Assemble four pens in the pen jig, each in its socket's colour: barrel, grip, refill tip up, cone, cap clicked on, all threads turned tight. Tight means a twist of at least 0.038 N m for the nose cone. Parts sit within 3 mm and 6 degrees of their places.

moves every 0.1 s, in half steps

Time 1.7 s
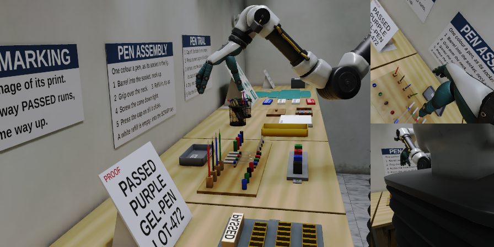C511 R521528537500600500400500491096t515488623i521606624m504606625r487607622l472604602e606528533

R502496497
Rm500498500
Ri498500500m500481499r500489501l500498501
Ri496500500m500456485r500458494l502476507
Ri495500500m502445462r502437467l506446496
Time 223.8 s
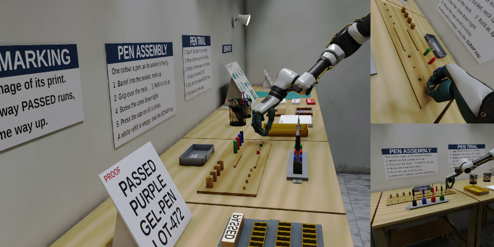C511 R568579611496600498406495466003t515538624i523556625m506555625r490543556l478541552e660500651

R506462458499460502500
R506462458499460502500
R507462457499460502500
R509462458499460502500
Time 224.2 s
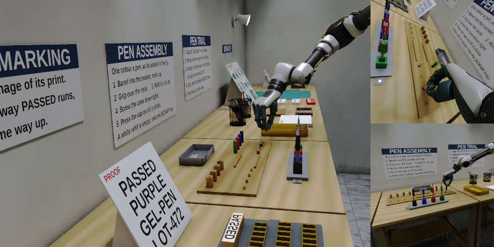C511 R569572603495600496420494441003t515538624i523556625m506555625r490543556l478541551e654491653

R509464458499460502500
R508464459499460502500
R507464461498460499500
R507464461498458499500t500508497m500495498
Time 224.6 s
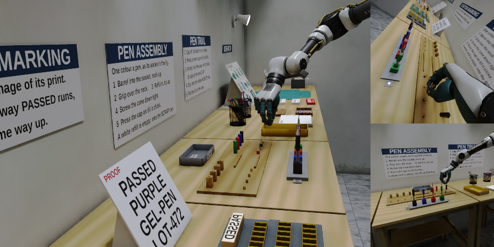C511 R570566595496600494440492421003t515538624i523556625m506555625r490543556l478541551e648482653

R508464459499458502500t500510497i499495499
R509462458499458502500
R509462458499458502500i499495498
R507464457497460501500t501509497i499494498l500501499
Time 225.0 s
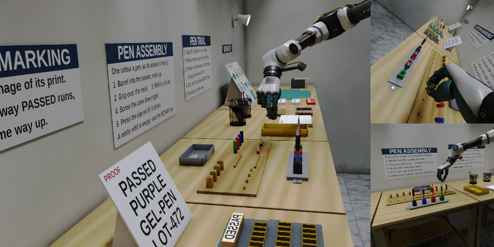C511 R571559587497600492466491406002t514538624i523555625m506555625r490543556l478541551e644483650

R506464458497460501500
R506464458499460502500i499495498
R507464457499460502500
R509466451499460502500
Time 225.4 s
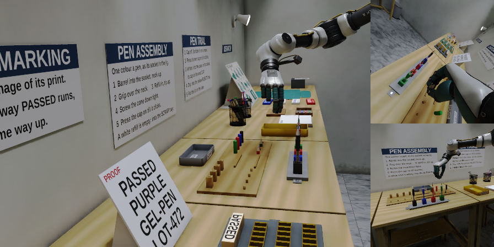C511 R573552578498599490494490401002t514538624i524555625m506555625r490543556l478542551e642492643

R509472436499460502500
R513478420499460502500
R515488402500460500500
R515496390500462500500
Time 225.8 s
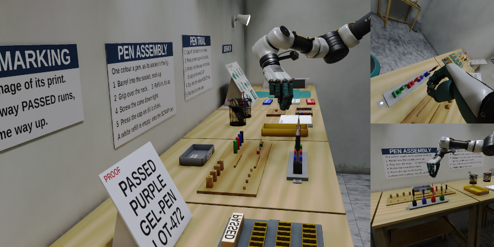C511 R575548563500599488522489403002t514538624i524555625m506555625r490543556l478542551e638506625

R516500386500464500500
R517500391499468502500
R514504421501476503500
R510510452502486501500
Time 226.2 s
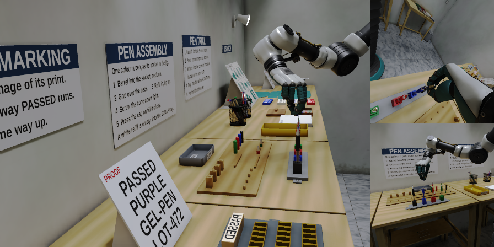C511 R578549541502599488544488411002t514538624i524555625m506555625r490543556l478542551e635514599

R507508478500494500500
hold
hold
hold
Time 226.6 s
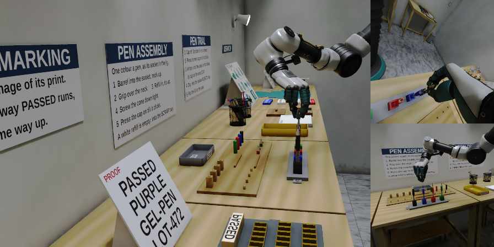C511 R579550539503599488546488412002t514538624i524555625m506555625r490543556l478542551e635515595

hold
R503496499
hold
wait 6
R503512502
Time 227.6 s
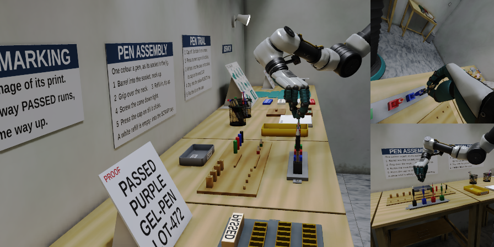C511 R579550539503599488546488412002t514538624i524555625m506555625r490543556l478542551e635515595

R503528502501500498500t502509497m500494497
R503540502
R503542499
R503534499
